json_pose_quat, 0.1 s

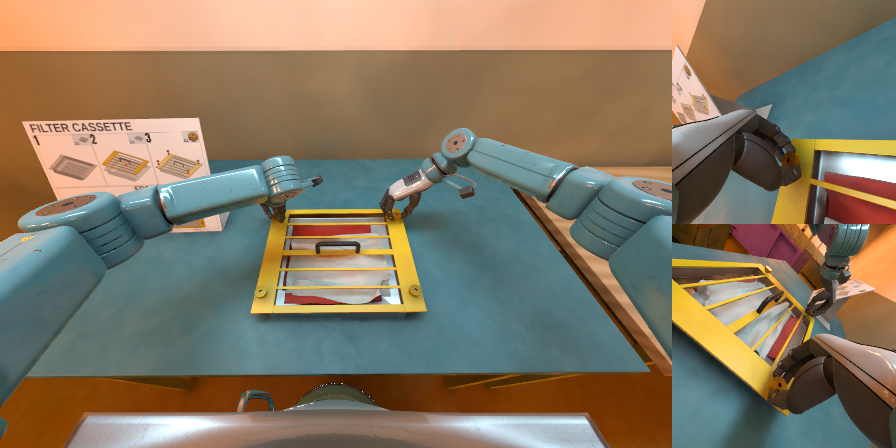R 561 -170 58, 0 0 -100, -1 100 0, 17, tips 15 30 124, 24 61 125, 7 63 125. L 558 166 57, 0 0 -100, -71 -71 0, 17, tips 16 -29 124, 25 -61 125, 5 -61 125. Base. Head 0 50. Camera 138 0 520, 64 0 -77, 0 -100 0
{"right": {"position": [0.561, -0.170, 0.058], "rotation": [0.001, -0.005, 1.000, 0.001], "gripper": 0.017, "thumb": [0.015, 0.030, 0.124], "index": [0.024, 0.061, 0.125], "middle": [0.007, 0.063, 0.125]}, "left": {"position": [0.558, 0.166, 0.057], "rotation": [0.002, -0.924, 0.383, 0.002], "gripper": 0.017, "thumb": [0.016, -0.029, 0.124], "index": [0.025, -0.061, 0.125], "middle": [0.005, -0.061, 0.125]}, "base": [0.000, 0.000, 0.000], "head": [0.000, 0.871]}

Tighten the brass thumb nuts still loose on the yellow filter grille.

{"right": {"gripper": 0.002, "thumb": [0.015, 0.047, 0.119], "index": [0.023, 0.054, 0.123], "middle": [0.006, 0.054, 0.121]}, "left": {"position": [0.558, 0.166, 0.058], "rotation": [0.002, -0.893, 0.451, 0.001], "gripper": 0.002, "thumb": [0.017, -0.050, 0.117], "index": [0.023, -0.051, 0.122], "middle": [0.005, -0.052, 0.120]}, "head": [-0.002, 0.872]}
